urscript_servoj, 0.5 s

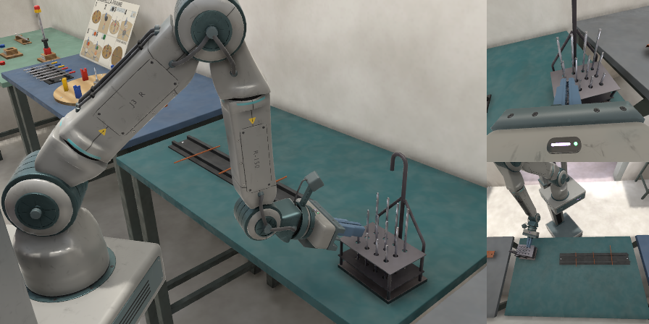R joints 69 43 4 134 -14 -62 -2, 323 -471 905, 56 -71 -42, -79 -62 0, 3. Torso joints 547. Base. Camera -561 -548 1522, 84 28 -46, 28 -96 -7
servoj([1.2110, 0.7575, 0.0654, 2.3432, -0.2397, -1.0830, -0.0408])
rq_move(247)
set_torso([0.547])
set_base([0.000, 0.000, 0.0000])

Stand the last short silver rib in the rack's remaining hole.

servoj([1.2098, 0.7705, 0.0641, 2.3386, -0.2389, -1.0911, -0.0427])
rq_move(213)
set_base([0.000, 0.000, 0.0002])
